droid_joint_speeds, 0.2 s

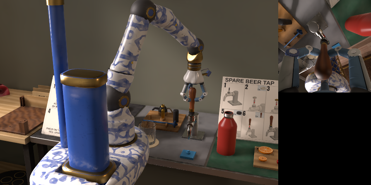R joints 30 17 -2 110 1 53 122, 411 -215 210, 0 1 -100, -90 -43 0, 22, tips 0 -21 132, 15 9 132, -16 10 132. Torso joints 583. Base. Camera -1066 -548 786, 87 35 -34, 37 -93 -1

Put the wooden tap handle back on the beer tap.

[-0.35, 0.00, -0.40, 0.02, 0.13, -0.02, 1.93, 0.95, 0.000, 0.000, 0.000, 0.000, 0.000, 0.000, 0.000, 0.000, 0.000, 0.000, 0.000, 0.000, 0.00]
